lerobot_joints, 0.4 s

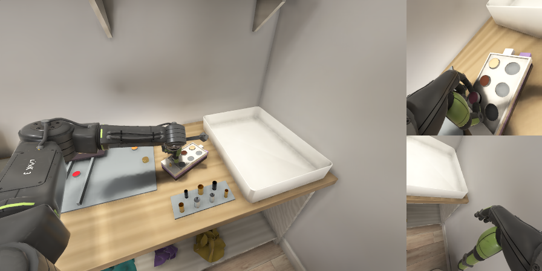R joints 90 82 -61 133 -99 87 -130, 379 -304 242, 0 0 -100, 100 0 0, 96, tips 15 -12 123, 21 106 124, 4 106 125, -13 107 122, -28 104 102. L joints 85 56 -100 104 47 -83 91, 515 338 38, -7 8 -99, -79 -62 1, 13, tips 17 -27 107, 18 -65 108, 6 -45 63, -10 -42 56, -22 -41 51. Torso joints 343. Base. Camera 102 33 545, 73 31 -61, 39 -92 0
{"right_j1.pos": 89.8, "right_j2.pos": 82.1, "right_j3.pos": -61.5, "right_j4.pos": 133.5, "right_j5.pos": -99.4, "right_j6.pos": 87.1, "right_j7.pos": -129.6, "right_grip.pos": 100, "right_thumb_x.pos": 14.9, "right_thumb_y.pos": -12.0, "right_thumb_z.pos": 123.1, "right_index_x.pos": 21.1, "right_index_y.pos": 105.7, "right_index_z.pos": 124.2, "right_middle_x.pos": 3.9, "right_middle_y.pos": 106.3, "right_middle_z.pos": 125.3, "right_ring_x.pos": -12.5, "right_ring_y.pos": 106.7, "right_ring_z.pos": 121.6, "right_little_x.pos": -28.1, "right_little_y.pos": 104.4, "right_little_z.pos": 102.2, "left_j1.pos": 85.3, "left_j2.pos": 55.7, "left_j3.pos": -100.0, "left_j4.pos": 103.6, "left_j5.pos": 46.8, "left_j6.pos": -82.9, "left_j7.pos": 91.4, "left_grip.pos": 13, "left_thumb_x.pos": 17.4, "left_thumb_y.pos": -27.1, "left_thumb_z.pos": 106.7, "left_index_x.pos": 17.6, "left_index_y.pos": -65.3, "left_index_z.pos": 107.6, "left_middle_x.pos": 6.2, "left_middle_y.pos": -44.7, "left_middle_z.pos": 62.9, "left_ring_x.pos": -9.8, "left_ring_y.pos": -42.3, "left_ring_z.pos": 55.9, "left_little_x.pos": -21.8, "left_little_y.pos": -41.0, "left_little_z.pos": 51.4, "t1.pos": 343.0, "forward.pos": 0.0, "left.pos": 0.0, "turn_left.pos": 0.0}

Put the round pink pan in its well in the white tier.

{"right_j1.pos": 89.8, "right_j2.pos": 82.1, "right_j3.pos": -61.5, "right_j4.pos": 133.5, "right_j5.pos": -99.4, "right_j6.pos": 87.1, "right_j7.pos": -129.6, "right_grip.pos": 100, "right_thumb_x.pos": 14.9, "right_thumb_y.pos": -12.0, "right_thumb_z.pos": 123.1, "right_index_x.pos": 21.1, "right_index_y.pos": 105.6, "right_index_z.pos": 124.2, "right_middle_x.pos": 3.9, "right_middle_y.pos": 106.3, "right_middle_z.pos": 125.3, "right_ring_x.pos": -12.6, "right_ring_y.pos": 106.7, "right_ring_z.pos": 121.6, "right_little_x.pos": -28.2, "right_little_y.pos": 104.3, "right_little_z.pos": 102.2, "left_j1.pos": 85.2, "left_j2.pos": 56.2, "left_j3.pos": -100.0, "left_j4.pos": 103.9, "left_j5.pos": 46.6, "left_j6.pos": -82.6, "left_j7.pos": 91.4, "left_grip.pos": 0, "left_thumb_x.pos": 17.9, "left_thumb_y.pos": -30.2, "left_thumb_z.pos": 105.1, "left_index_x.pos": 17.8, "left_index_y.pos": -60.4, "left_index_z.pos": 105.7, "left_middle_x.pos": 6.2, "left_middle_y.pos": -44.7, "left_middle_z.pos": 62.8, "left_ring_x.pos": -9.9, "left_ring_y.pos": -42.4, "left_ring_z.pos": 55.5, "left_little_x.pos": -21.4, "left_little_y.pos": -41.0, "left_little_z.pos": 51.5, "t1.pos": 343.0, "forward.pos": -0.1, "left.pos": 0.1, "turn_left.pos": 0.0}
